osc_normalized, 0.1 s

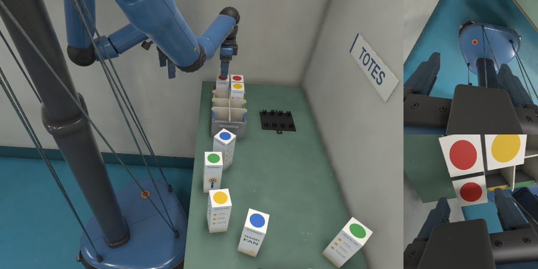R 519 116 197, 0 0 -100, -50 -87 0, 74. L 295 215 199, 0 0 -100, 0 -100 0, 94. Base. Camera -41 -747 806, 34 63 -70, 89 -45 3

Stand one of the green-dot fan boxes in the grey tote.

[0.000, 0.000, 0.000, 0.000, 0.000, 0.000, -0.57, 0.000, 0.000, 0.000, 0.000, 0.000, 0.000, -1.00, -0.021, -0.035, 0.000]
